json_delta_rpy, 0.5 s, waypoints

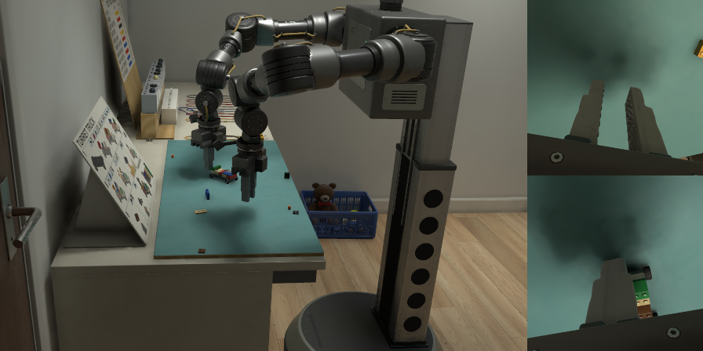R 554 -53 46, 0 0 -100, -70 -72 0, 0. L 458 227 68, -1 0 -100, -53 -85 0, 22. Base. Camera 610 1609 668, -13 -92 -36, -99 12 4

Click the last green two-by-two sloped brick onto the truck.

{"right": {"position": {"x": -2.1, "y": 1.7, "z": 1.5}, "rotation": {"roll": 0.0, "pitch": -0.1, "yaw": 0.0}}, "left": {"position": {"x": -0.3, "y": 0.0, "z": 0.2}}}
